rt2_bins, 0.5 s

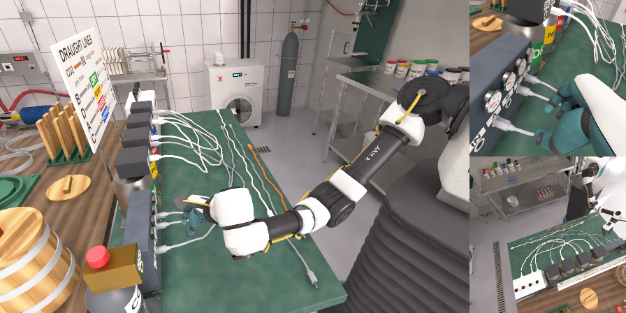R 564 -436 933, 42 -20 -89, -34 -94 5, 15, tips 14 26 124, 15 68 125, 6 43 74, -10 40 66, -21 39 59. Base. Camera 705 -18 1444, -49 -67 -56, -80 60 -1

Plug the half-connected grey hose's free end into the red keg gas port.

0 68 116 121 117 177 172 215 128 128 128 128 128 128 128 128 128 128 128 128 128 128 128 128 128 128
